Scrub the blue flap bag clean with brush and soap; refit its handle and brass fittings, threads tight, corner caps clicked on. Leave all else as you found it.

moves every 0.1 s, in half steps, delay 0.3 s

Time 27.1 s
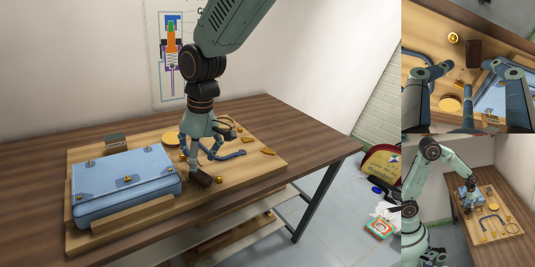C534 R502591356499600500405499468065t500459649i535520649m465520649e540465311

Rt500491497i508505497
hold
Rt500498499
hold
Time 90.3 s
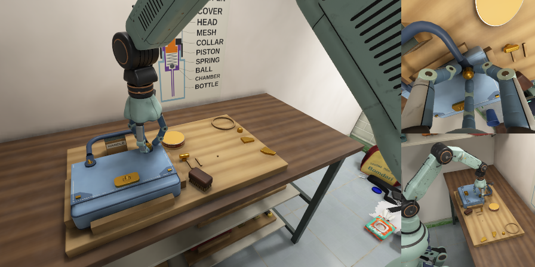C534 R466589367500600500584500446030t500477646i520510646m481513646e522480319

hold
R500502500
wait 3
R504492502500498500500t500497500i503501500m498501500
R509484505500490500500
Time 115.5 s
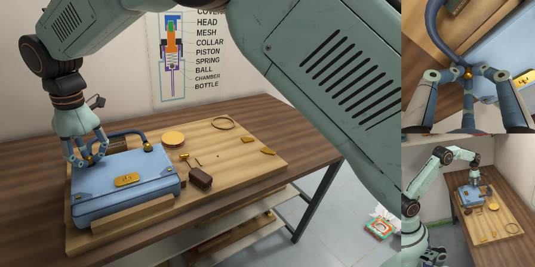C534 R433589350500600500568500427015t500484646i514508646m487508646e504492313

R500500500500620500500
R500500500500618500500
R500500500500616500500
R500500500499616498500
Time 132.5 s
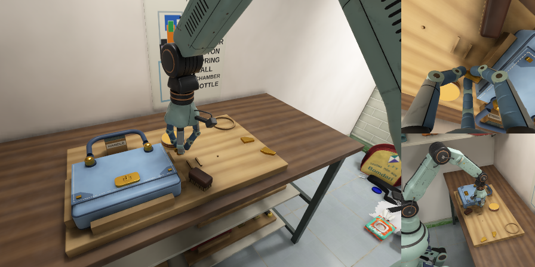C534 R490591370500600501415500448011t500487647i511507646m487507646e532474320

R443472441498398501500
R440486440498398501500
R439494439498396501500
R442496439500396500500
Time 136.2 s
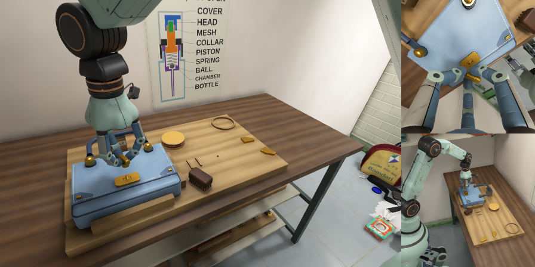C534 R460576338500600500573500432010t500488646i512506646m488507646e525469304

R497526505500486500500
R498524504500488500500i493499497m507498497
R498522501500492500500
R497518500
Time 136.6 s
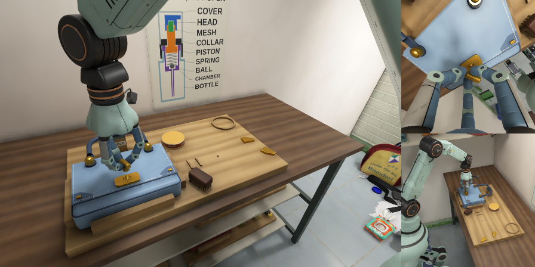C534 R459580338500600500579500438010t500488646i512506646m488507646e523470305

R500512500
R500508500
hold
R502506499
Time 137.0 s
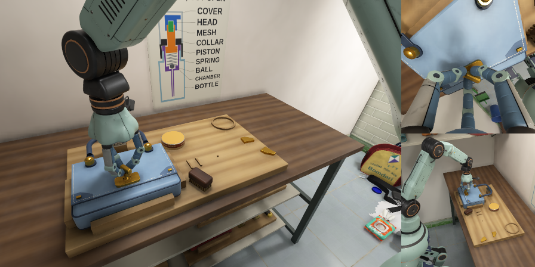C534 R459585339500600500582500443010t500488646i511506646m488507646e521473307

hold
hold
R504504502500546500500
R508504504500594500500
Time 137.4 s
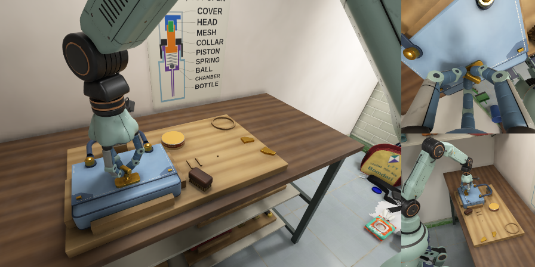C534 R458586339500600500582500443010t500488646i511506646m488506646e521473307

R511504504500610500500
R511504501500612500500
R513502500500614500500
R512500498502612499500m508499497
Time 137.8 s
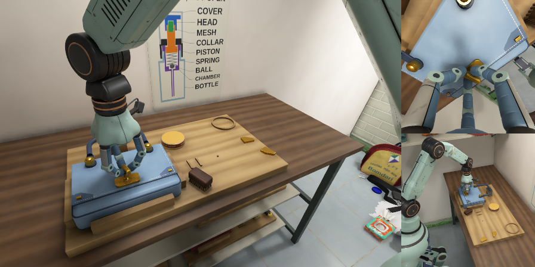C534 R459586340500600500559500419010t500488646i511506646m488506646e521472307

R512500495500612497500t500501499
R509500492500614500500
R506498492500612500500
R507498489500614500500
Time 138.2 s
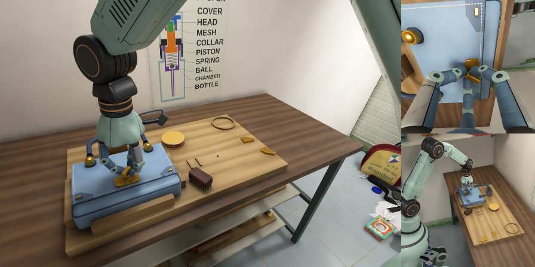C534 R462586340500600500479500402010t500488646i511507646m487507647e523471307

R504500489500614500500
R501500489500612500500
R498498488499610498500
R495498488499612498500
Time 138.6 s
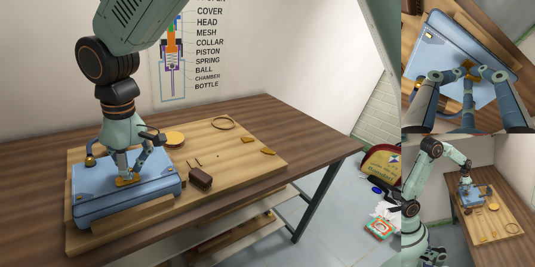C534 R463586338500600500413500451010t500488646i511506646m487507647e524470306

R493500488500614500500
R490500490501612502500
R489500493500614500500t500501500
R489500496500612500500i494499498
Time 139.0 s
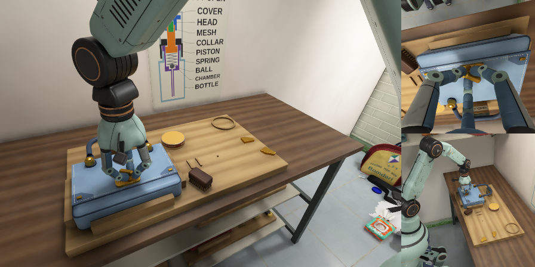C534 R463586336500600500406500533010t500488646i511506646m487507647e524470305

R489500499500612500500
R487500500500612500500
R487500503500612500500
R489500506502612499500
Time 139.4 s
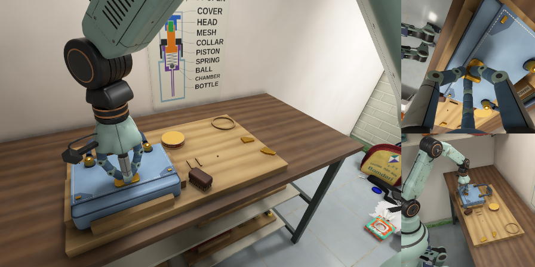C534 R461587334500600500462500592010t500488646i511506646m487507647e523471305

R491500508502614499500
R492500509500614500500
R495500512501612502500m509498496
R497500513502610499500
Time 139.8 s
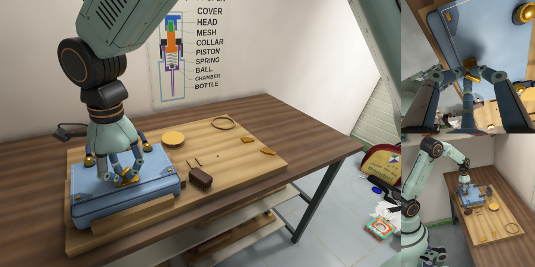C534 R459586334501600500543500590010t500488646i511506646m487507647e521472305

R500500513500610500500
R502500512500606500500
R504500507500568500500
Rt500502499
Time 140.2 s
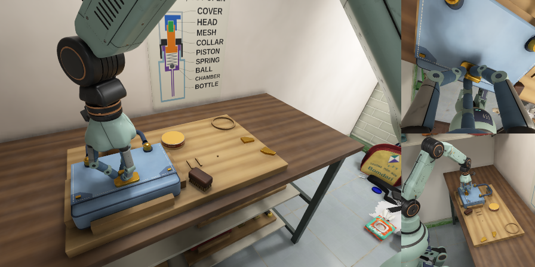C534 R458587337500600500596500527010t500488646i511506646m487507647e520473306

R501500502502504499500
hold
hold
Rt500501500i496500498m507498497
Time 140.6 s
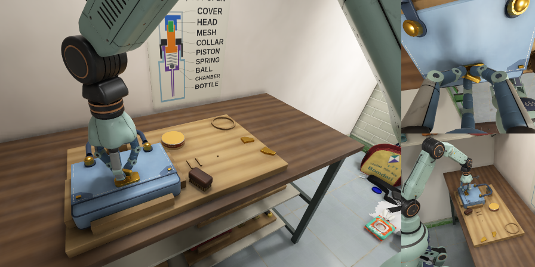C534 R458587338500600499597500477010t500488646i511506646m487507647e520473307

Ri499500499m502499499
Rt500499500i501501500m499501500
Rt500497500i503502500m497502500
Rt500494500i504503500m496503500
Rt500484500i514508500m487509499
Ri512507500
Rm492505500
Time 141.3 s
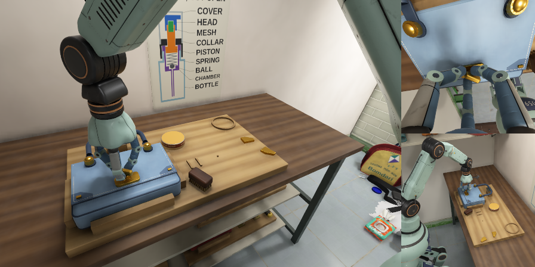C534 R458587338500600500597500477013t500487646i512507646m485507647e520473307

hold
hold
R500500500500492500500m501500500
R502498499500454500500
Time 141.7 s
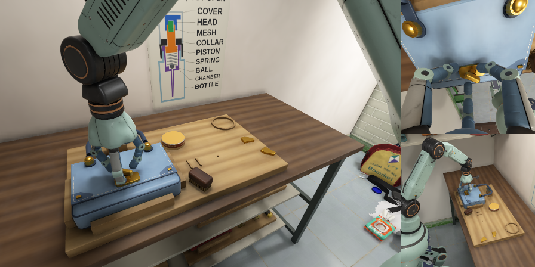C534 R458587338500600500597500477041t500472646i524514646m474515646e520473307

R506498498500414500500
R507498496498394501500
R507498496498390501500
R507498499500388500500
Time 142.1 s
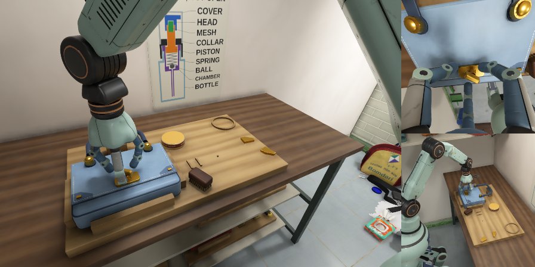C534 R458586338500600500600500491043t500471646i525515646m474515647e520473307

R507498499500388500500
R504498499498388501500
R502498499498390501500
R500500500500390500500
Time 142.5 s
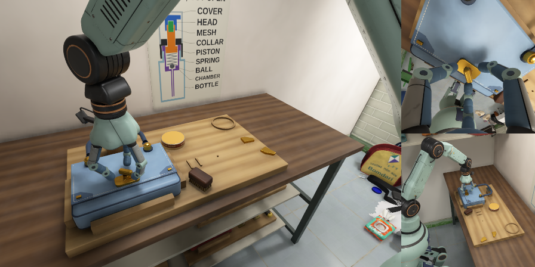C534 R460586338500600500575500566043t500471646i525515646m474515647e522472306

R500500500500390500500
R500500500500392500500
R500500500500390500500
R500500500500388500500
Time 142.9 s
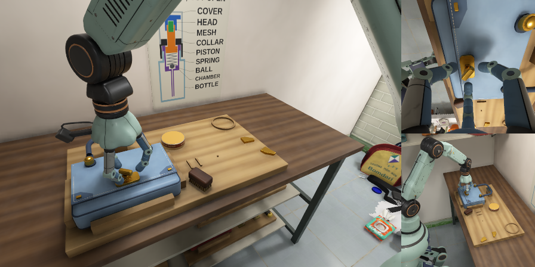C534 R460586337500600500502500600043t500471646i525515646m474515647e522471306

R500500500500390500500
R500500500498390501500
R500500500498392501500
R500500500500390500500
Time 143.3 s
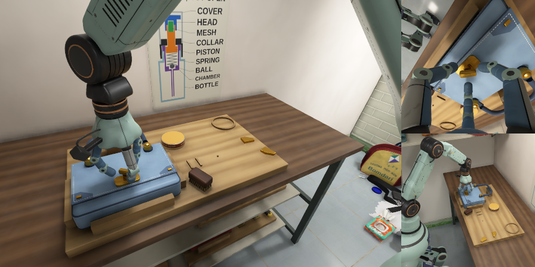C534 R460586337500600500428500569043t500471646i525515646m474515647e522471306

R500500500500390500500
R499500498500388500500
R500500500500392500500
R500500500500390500500
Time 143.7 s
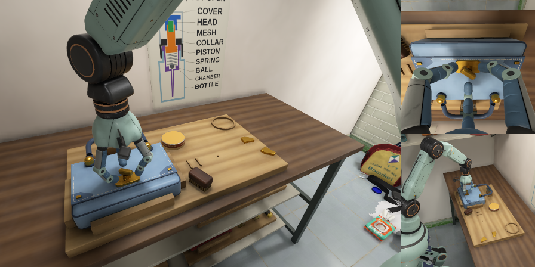C534 R460586337499600500400499495043t500471646i525515646m474515647e522471306

R500500500500390500500
R500500500500390500500
R500500500500390500500
R500500500500388500500
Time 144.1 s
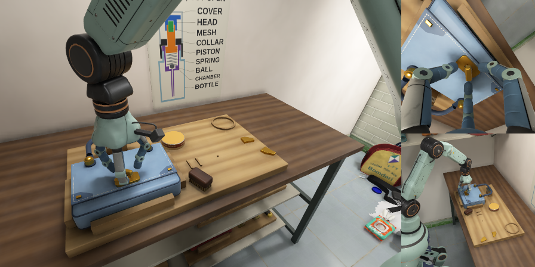C534 R460586337500600500437500423043t500471646i525515646m474515647e522471306

R500500500500388500500
R500500500498390501500
R500500500498398501500t500504500i496498500m504497500
R500500500500436500500
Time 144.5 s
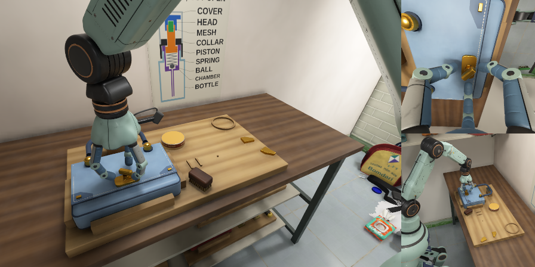C534 R460586337500600500515500401043t500471646i525515646m474515647e522472306

R500500500500478500500t500504500m504497500
Rt500504500i496498500m504497500
Rt500504500i497498500m504498500
Rt500504500i497498500m504498500
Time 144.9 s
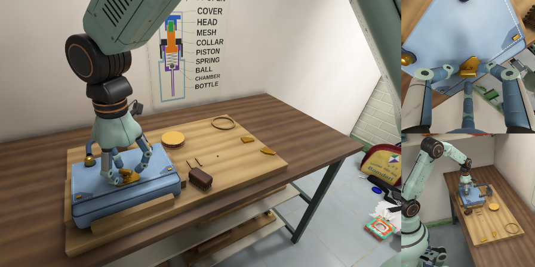C534 R460586337500600500574500432037t500474646i523513646m477513647e522472306

Rt500504500i496498500m505498500
Rt500499500i501500500m504498500
Ri501500500m504497500
Rm504497500
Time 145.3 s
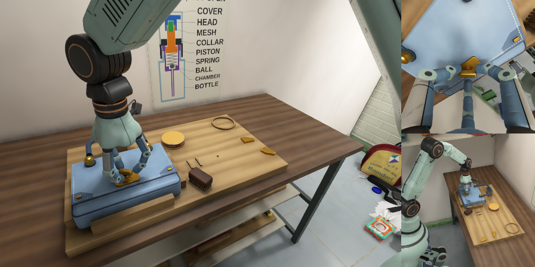C534 R460586337500600500575499433029t500478646i520512646m481511647e522472306

Rm505497500
Rm505498500
Rm505497500
Ri499500500m502499499
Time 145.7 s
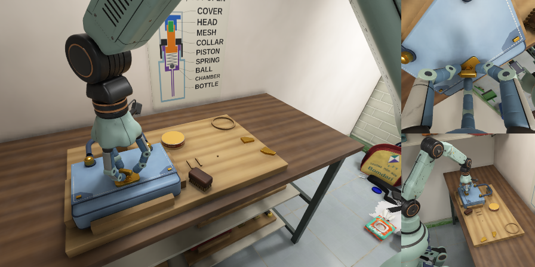C534 R460586337500600500574499433026t500477647i520512647m485508647e522472306

Rt500504499i494497498m506497497
Rt500506498i492496497m507496495
R500500500500508500500t500506498i492496497
R500500500500548500500t500506497i491495496m509495494
R500500500500592500500t500507497i490495495m511494494
R500500500502614499500t500507497i489495495m511493493
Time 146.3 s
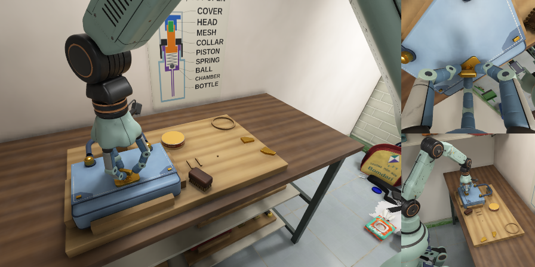C534 R460586337500600500574499433022t500478646i519511646m489506647e522472306

R498500501502618499500t500507497i487496494m513492492
R498500501502620499500t500507498i485496494m515491491
R498500501500620500500t500507497i483497493
R498500501500618500500
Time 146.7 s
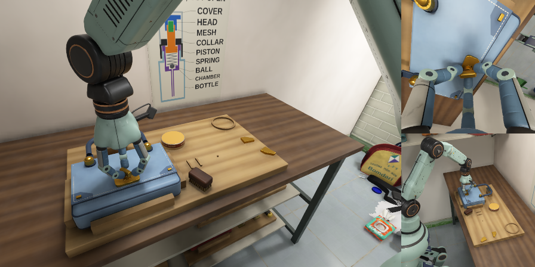C534 R461586337500600500527500404019t500481645i519508646m490506646e522472306

R498500501500618500500
R498500501502616499500i483498493
R498500501502618499500
R498500501500618500500
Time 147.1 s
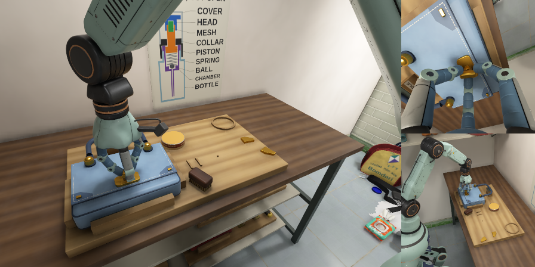C534 R461586337500600500441500419018t500482645i519508646m490506646e522472306

R500500503500620500500
R500500503500620500500i483499493
R500500503502620499500
R500500503502620499500
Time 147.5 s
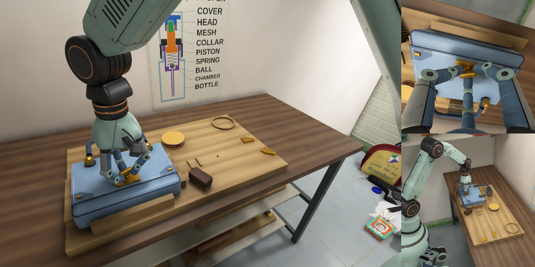C534 R460586337500600500400500493018t500481645i519508646m490506646e522471306

R500500503500616500500
R501500502500616500500
R501500502500620500500t500506498i483500494m515492491
R501500502500620500500
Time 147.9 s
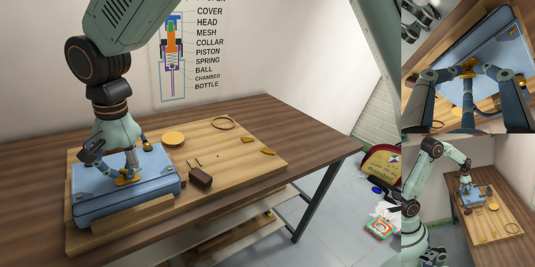C534 R460586337500600500433500574018t500481645i518509645m489506646e522472306

R503500500500620500500
R502500499500620500500
R502500499500618500500
R502502499500618500500
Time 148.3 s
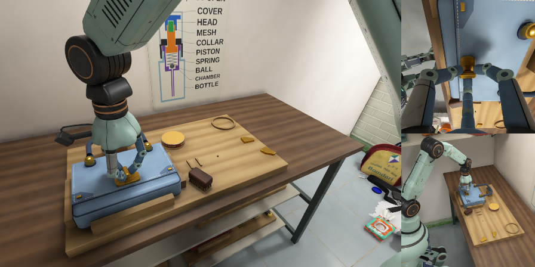C534 R460586337500600500513500599018t500481645i517510646m489506646e522472306

R502502499499618498500i484499493m517492490
R500500497499620498500
R500500497502612499500
R500502497502568499500
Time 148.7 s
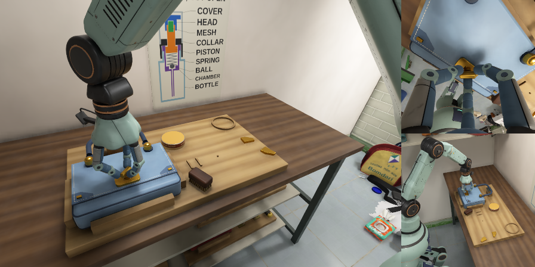C534 R460586338499600500585500552018t500482645i517510646m488506646e522472306

R500500497500526500500
hold
Rt500504498m517493490
Rt500503498i489497495m513494493
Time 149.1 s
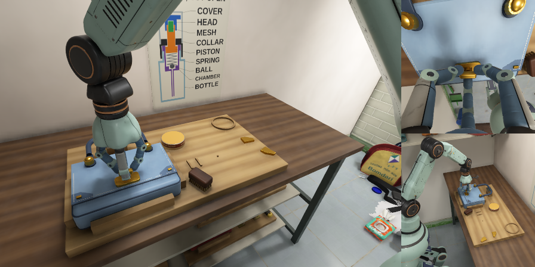C534 R460586338500600500598500481018t500482645i517511646m488506646e522472306

Rt500501500i496500499m505498498
Rt500499500i501501500m499500500
Rt500497500i503502500m497502500
R499502498t500495500i504503500m496503500
Rt500488501i509506500m486509499
Rt500488501m488507500
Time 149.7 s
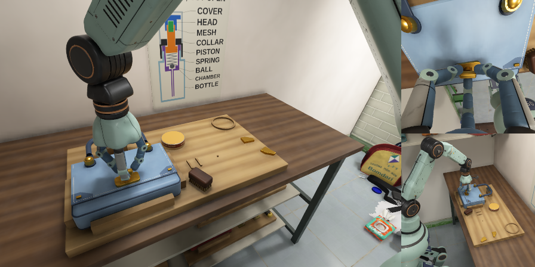C534 R460586338500600500598500478021t500481645i518511646m487507647e522472306

Rt500495501i504502501m491505500
R500500500500492500500
R500500500500450500500
R500498500500406500500i499499500
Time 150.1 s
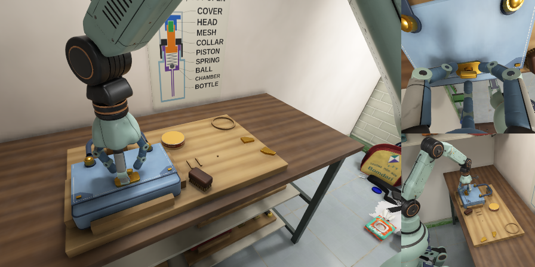C534 R460586337500600500598500479043t500469646i526516646m476514646e522472306

R500498500500386500500
R500500500500384500500
R500500500498382501500
R500500500498380501500
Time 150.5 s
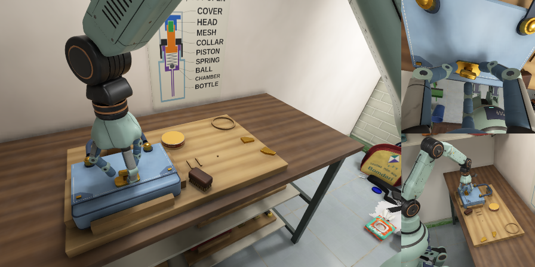C534 R460586337500600500597500526043t500470646i526515647m474515647e522472306

R500500500500382500500
R500500500500384500500
R500500500500382500500
R500500500500380500500
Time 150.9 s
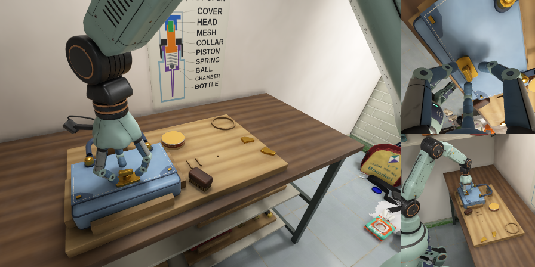C534 R460586337500600500541500591043t500470647i526515647m474515647e522472306

R500500500500380500500
R500500500498382501500
R500500500498380501500
R500500500500382500500
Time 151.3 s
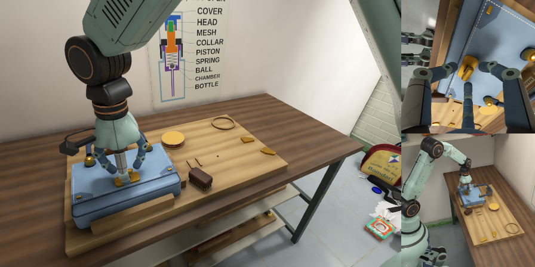C534 R460586337500600500455500589043t500470647i526515647m474515647e522472306

R500500500500382500500
R500500500500380500500
R500500500500382500500
R500500500500382500500
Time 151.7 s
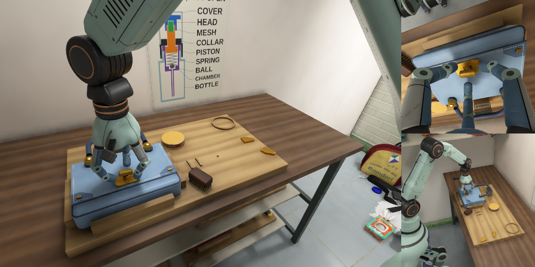C534 R460586337500600500402500521043t500470647i526515647m474515647e522471306

R500500500500382500500
R500500500500380500500
R500500500500382500500
R500500500500380500500
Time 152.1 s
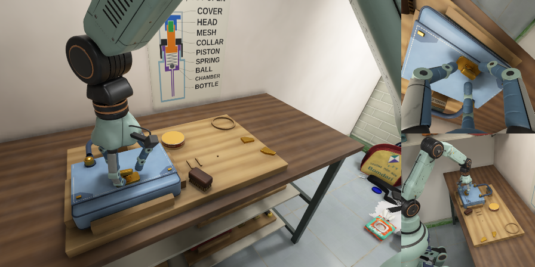C534 R460586337500600500422500437043t500470647i526515647m474515647e522472306

R500500500500380500500
R500500500500380500500
R500500500498380501500
R500500500498390501500t500505500i495497500m504498500
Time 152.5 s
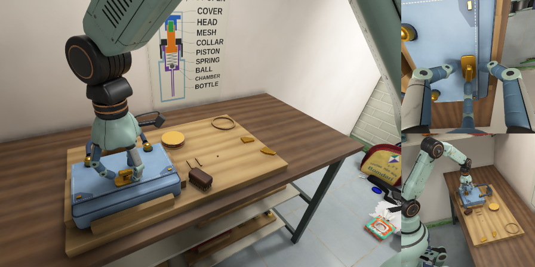C534 R460586337500600500499500400043t500470647i526515647m474515647e522472306

R500500500500430500500
R500500500500476500500t500505500i495497500m504498500
Rt500505500i495497500m504497500
Rt500505500i495497500m504497500
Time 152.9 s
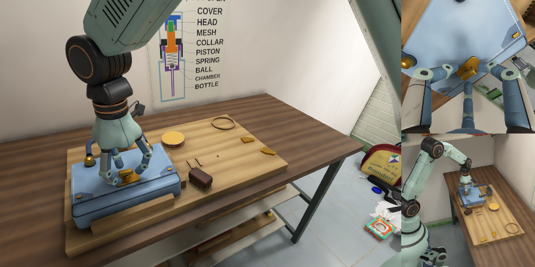C534 R460586337500600500573500431039t500473647i524514647m476514647e522472306

Rt500505500i498499500m504497500
Rt500505500i500500499m505498500
Rt500505500i500500499m505498500
Rt500505500m505498500
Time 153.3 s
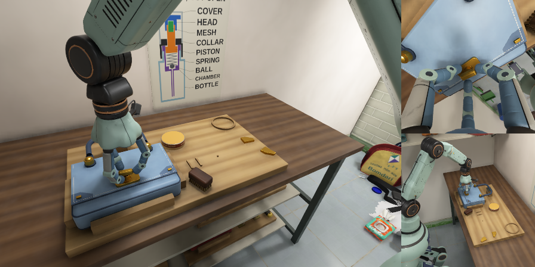C534 R460586337500600500576500435028t500479647i519511647m480511647e522472306

Rt500505500m505497500
Rt500505500m505497500
Rt500505500m500499500
Rt500502499i496497499m504497498
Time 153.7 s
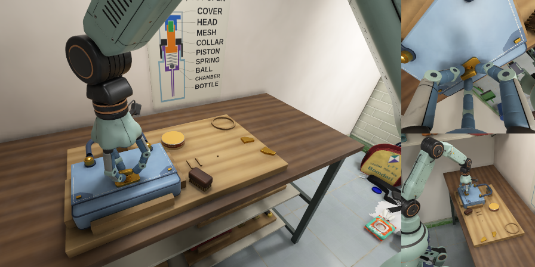C534 R460586337500600500576500435021t500485647i520512647m485509647e522472306

Rt500506496i490494495m510494494
Rt500510494i484491493m516491491
Rt500509495i486493494m514492492
R500498500500508500500t500507496i489494495m511493494
R499498498500550500500m510493494
R499500498502594499500i490495495
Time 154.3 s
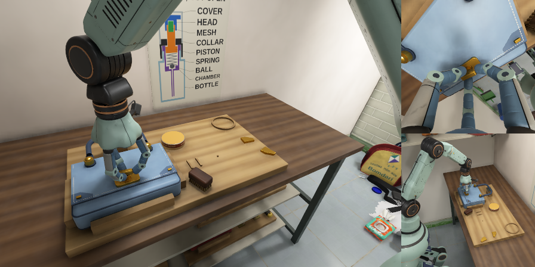C534 R460586337500600500576500435016t500488646i519511646m488508647e522472306

R500500500502614499500t500508496i489495495m511493494
R500500500500616500500t500509496i487494494m512492493
R500500500500618500500t500510495i485494493m514491492
R498500501500620500500t500511495i485493493
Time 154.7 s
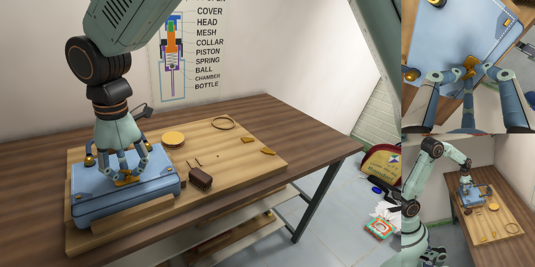C534 R460586337500600500538500407016t500487646i519510646m488507646e522472306

R498500501502620499500
R498500501502618499500
R500500500500618500500
R498500501500618500500
